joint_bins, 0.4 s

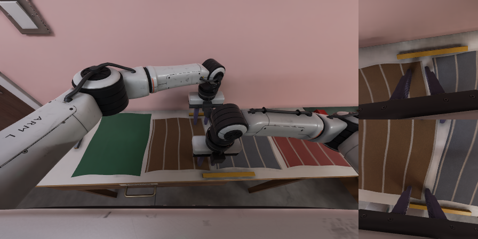R joints 66 35 -81 131 72 -99 91, 298 -103 813, 0 0 -100, 3 -100 0, 40. L joints 85 -12 -97 53 -90 83 -113, 491 -102 814, 0 0 -100, 3 -100 0, 40. Torso joints 313. Base. Head 0 52. Camera 145 0 1275, 61 0 -79, 0 -100 0

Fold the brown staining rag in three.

128 127 128 126 130 127 127 68 128 128 128 128 128 128 128 67 128 128 128 128 128 128
